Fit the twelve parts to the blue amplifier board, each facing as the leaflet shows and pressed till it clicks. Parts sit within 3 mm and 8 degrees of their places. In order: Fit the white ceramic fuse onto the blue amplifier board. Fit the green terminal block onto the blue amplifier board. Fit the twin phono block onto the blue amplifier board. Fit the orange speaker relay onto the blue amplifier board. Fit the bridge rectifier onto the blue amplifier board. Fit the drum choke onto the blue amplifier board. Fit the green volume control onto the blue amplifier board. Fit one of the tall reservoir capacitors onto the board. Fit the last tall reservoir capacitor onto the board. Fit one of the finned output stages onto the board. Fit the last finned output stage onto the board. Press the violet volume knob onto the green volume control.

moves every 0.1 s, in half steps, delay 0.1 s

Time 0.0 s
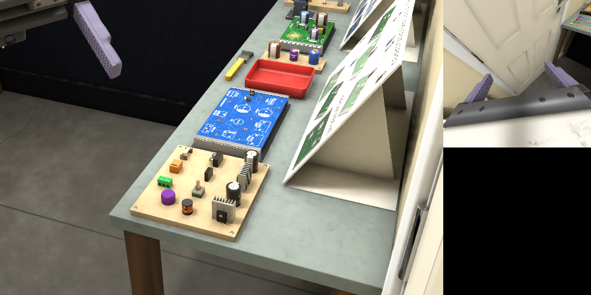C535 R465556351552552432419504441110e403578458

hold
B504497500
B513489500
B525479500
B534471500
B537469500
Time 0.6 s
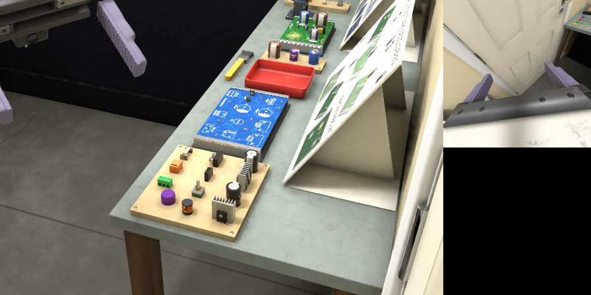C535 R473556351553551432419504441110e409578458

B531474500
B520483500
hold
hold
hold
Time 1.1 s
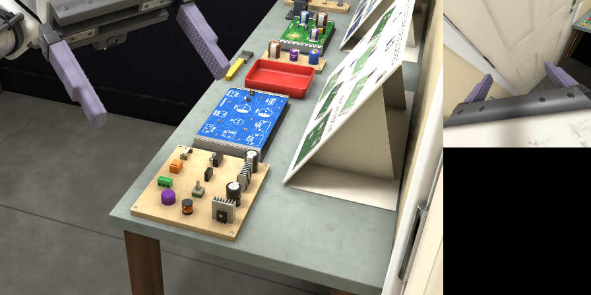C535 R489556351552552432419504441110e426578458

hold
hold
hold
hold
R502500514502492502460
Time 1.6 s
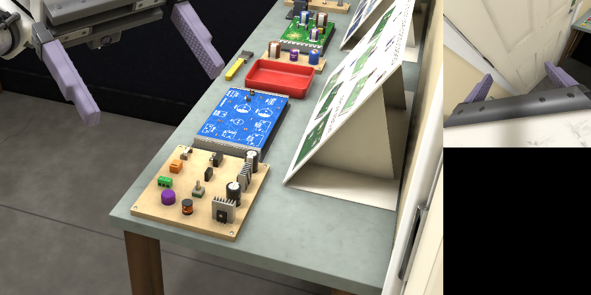C535 R488556351552551432419504441110e425578458

R504500530502482502460
R507500552504468504460
R509502572504456506500
R513508596506440510460
R515512614506430514460
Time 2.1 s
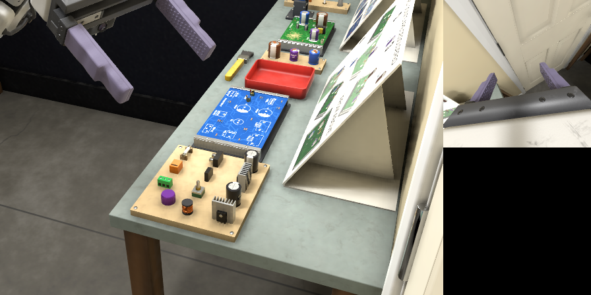C535 R490556363566555449437503423084e415574459

R514518626506424516460
R512524630504420516471
R508534630502418516500e428434481
R502540628500420516500
R498548626498420514500
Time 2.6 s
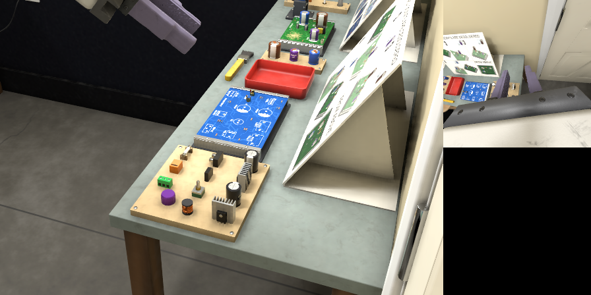C535 R493563395575566501500502400034e392558456

R494554624496422514500
R491562620494424514500
R489570616492428512500
R487582610492430510500
R485590604490434510500
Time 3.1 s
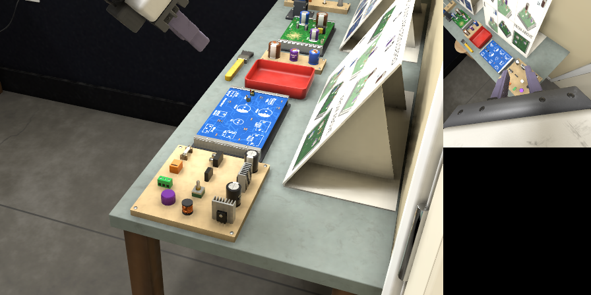C535 R491578426552575541561501421034e386545451

R485600592490440508500
R485610582492448506500
R487616568494456504500
R491616552494466504500
R494606534496478502500
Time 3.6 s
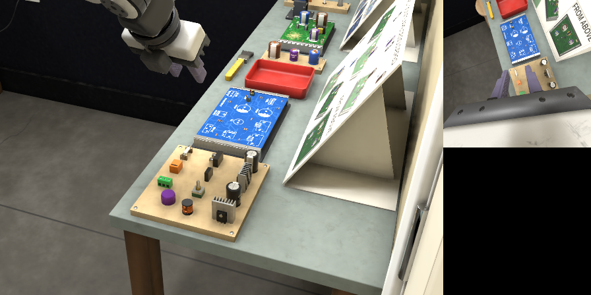C535 R488604448525581554591500458034e391547453

R498590518498488502500
R500568506498494500500
R502546502
R500524500500500500500
hold
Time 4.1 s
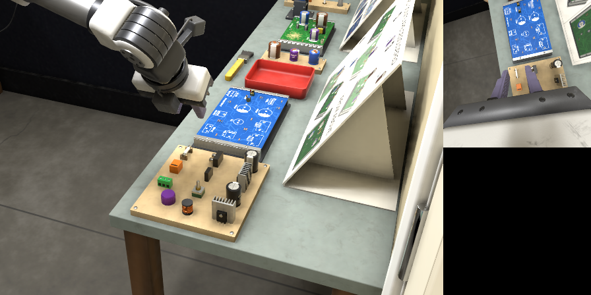C535 R487622452519582554594500466034e395557457

hold
hold
R496506506500500500484
R492516514
R490538518498500498500
R492556516
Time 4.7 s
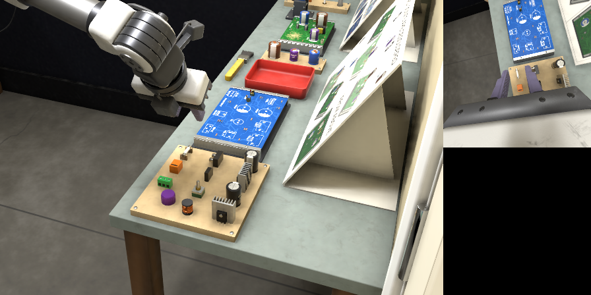C535 R487624453519582554594500466034e394558457

R496564512
R496562506
R498548502
R500532500
R500516500
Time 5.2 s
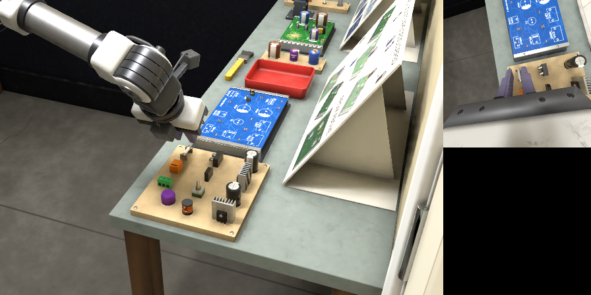C535 R485638456520582553594499466018e393567457

hold
hold
hold
R500508498500500502500
R500518498
R502520500
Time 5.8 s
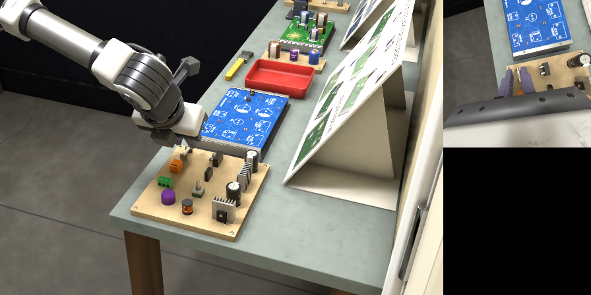C535 R485641456520582553594499466018e393568458

R500514500
R500508500
hold
hold
R500500500500500500482
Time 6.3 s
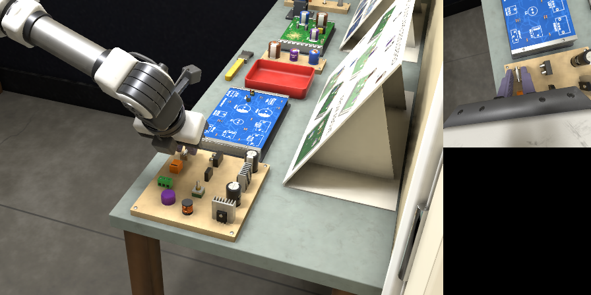C535 R485644456520582553594500466018e394570458

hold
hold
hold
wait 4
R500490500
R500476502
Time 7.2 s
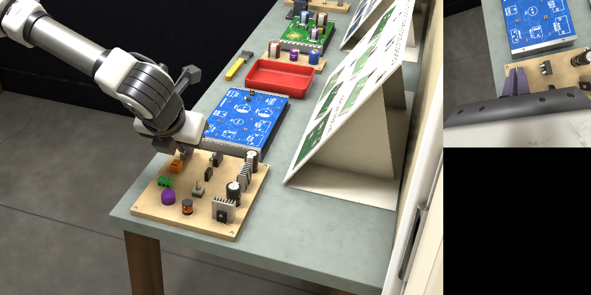C535 R485644456519582553594500466005e394570458

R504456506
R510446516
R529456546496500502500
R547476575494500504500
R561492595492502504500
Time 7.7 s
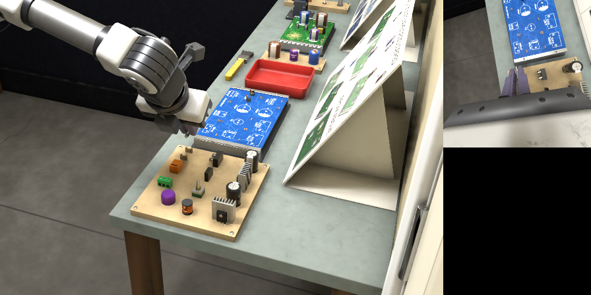C535 R488634460519583553594500466006e394565458

R565500603492502502500
R567502605492500502500
R565502603492500502500
R563504597492500502500
R557508591494500500500
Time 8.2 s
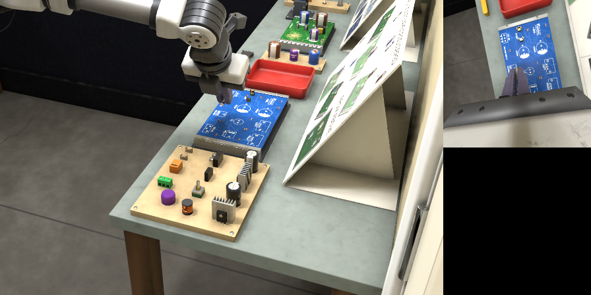C535 R505633485516587546594501466005e406567459

R549516575496500500500
R537524558
R522526534498500502500
R510522516
R502514504500502500500
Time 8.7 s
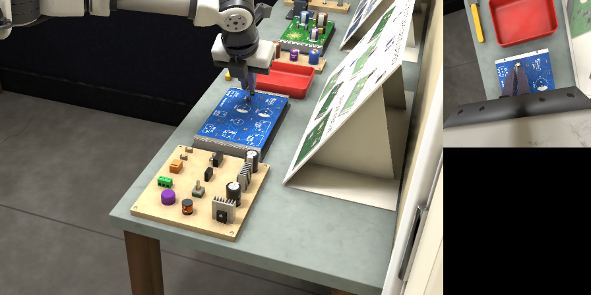C535 R516637503515589542594500466005e420572459

hold
hold
R500500500
hold
R502502502
R504502502
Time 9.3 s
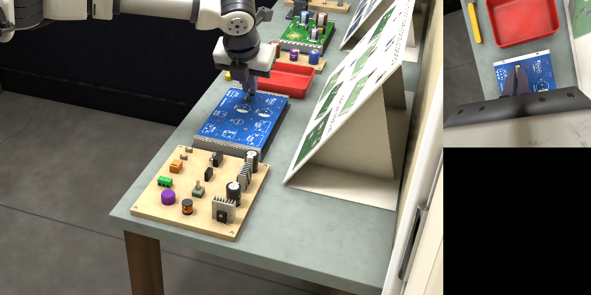C535 R516639503516589542594500465005e420573459

R504506500500498500500
R502506500
R500506502
R502504504502502498500
R502506504516500496500
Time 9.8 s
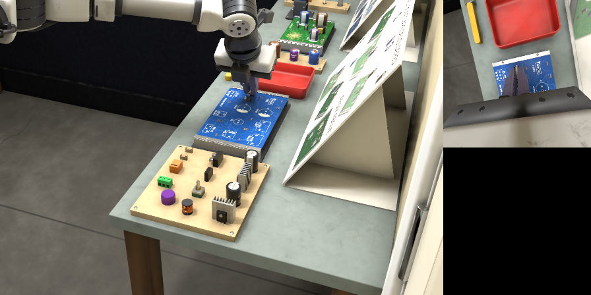C535 R517640504515589542594500466005e421573459

R500510502526500492500
R500514500522500492500
R500518500
R500510500
R500500500
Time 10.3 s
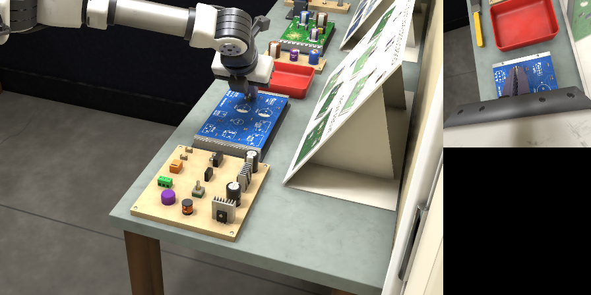C535 R517641504520582554594500466005e418574459

R500498500
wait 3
R500500500
R500500500500500500510
R500502500500500500509
hold
hold
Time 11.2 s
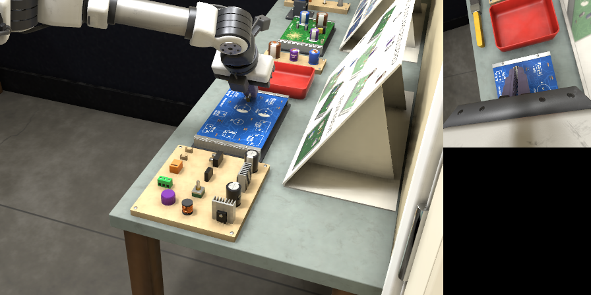C535 R517641504519582554594500466011e418574459

hold
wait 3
R500486500
R498472496
R490464480498500500500e484468500
R475468456496500500520e470466500
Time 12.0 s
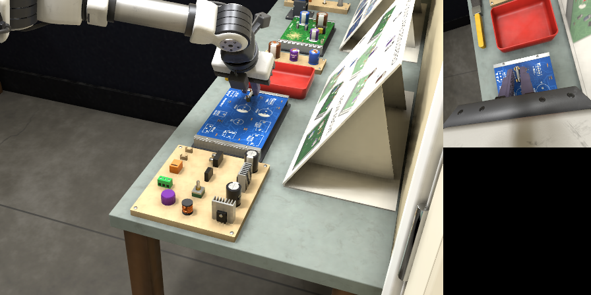C535 R517639503519582554594500466014e418572459

R459480428494500502500e454472501
R447490405494500502500e448486501
R441498391492500504500e448484499
R437502385490500504500
R437504385490500504500
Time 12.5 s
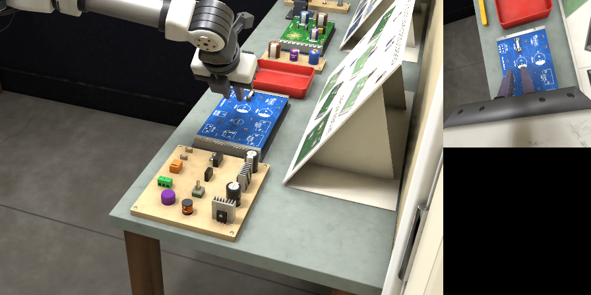C535 R506634484518585550594500466024e407566459

R437502385490500502500
R437502383490500504500
R437502385490500504500
R439504389492500504500
R441508395492498504500
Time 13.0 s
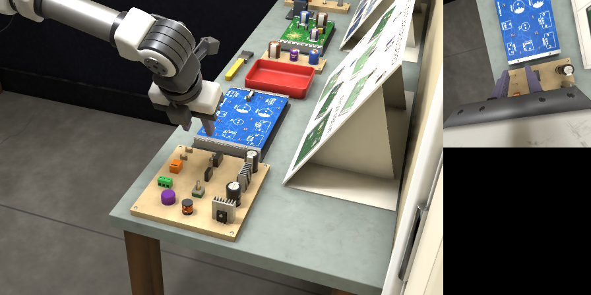C535 R489635455516589543594500465034e396564458

R451518413492498502500
R463526432494500502500
R477530458496500502500
R490526476
R496518490
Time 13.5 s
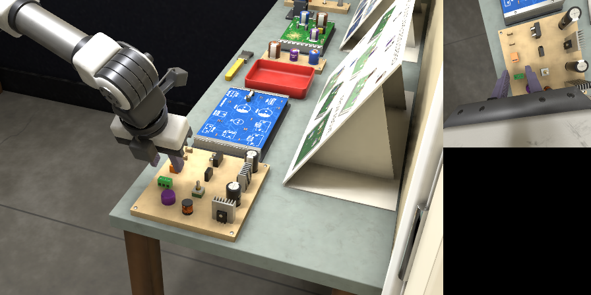C535 R478639435515591539594500466034e393567458

hold
hold
hold
R500510502
R500520502
R500522502
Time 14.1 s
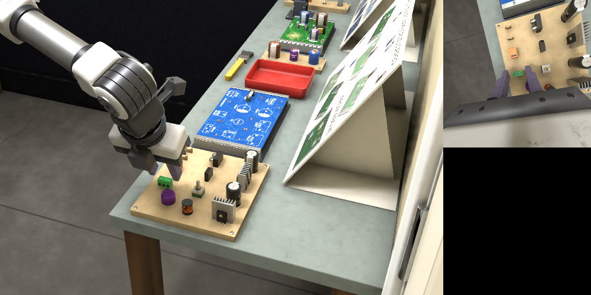C535 R477642434514591539594500466034e394569458

R500516500
R500510500
hold
hold
R500500500500500500466
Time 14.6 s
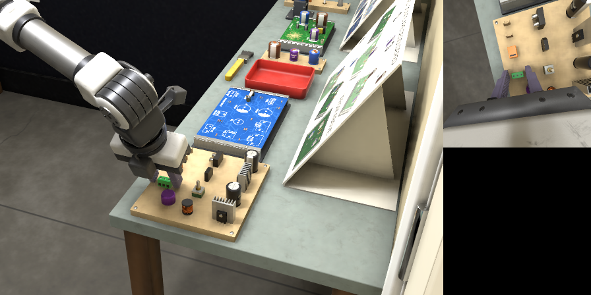C535 R477645434514591538594500466034e394571458

hold
R500502500
hold
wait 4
R500488500
R500474500
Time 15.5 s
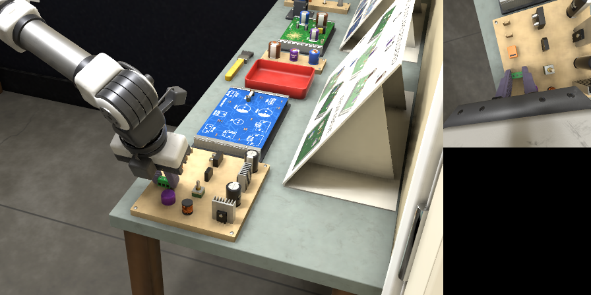C535 R477646434514591538594500466022e395571458

R502454506500504500500
R506446520500510500500
R521454552500530500500
R533474582500550500500
R541488602500564500500
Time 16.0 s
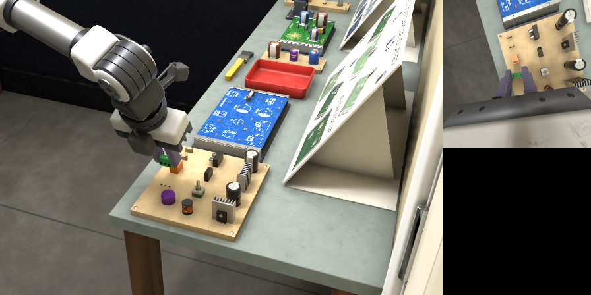C535 R479636439517591537590500457022e390564457

R545496609500568500500
R547498613500570498500
R545500613500570498500
R545500611500568498500
R545502609500568498500
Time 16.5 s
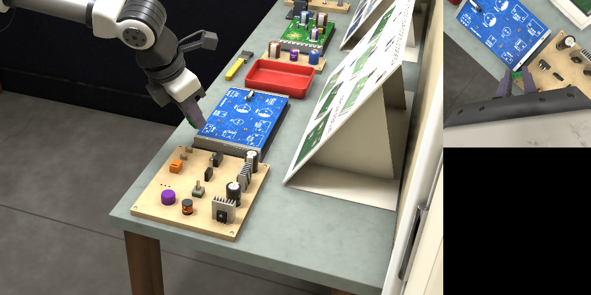C535 R491634466535592521552500414022e382563454

R545502607500568498500
R543502607502568498500
R541504602502566500500
R539510592502560500500
R533518576500550500500
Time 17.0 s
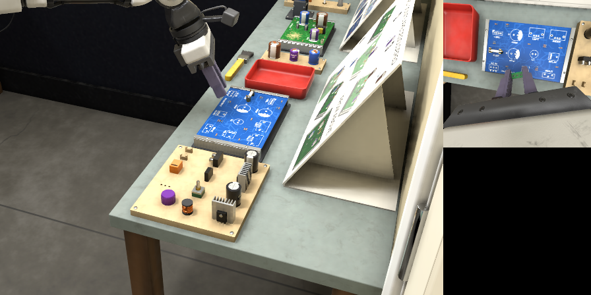C535 R502634493541591497495499400022e396574458

R525524558502538500500
R514526534502524500500
R506522516502512500500
R502514504
hold
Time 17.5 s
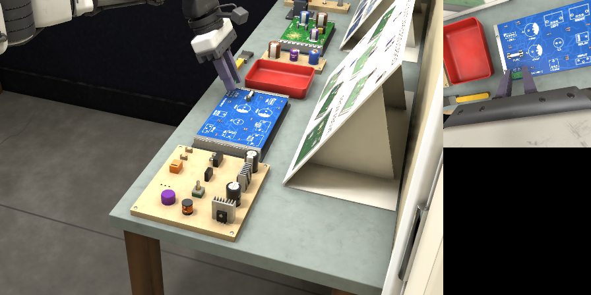C535 R508639506539591485466499406022e415580459

R500500500
hold
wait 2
R500504502
R502508502
R502512500
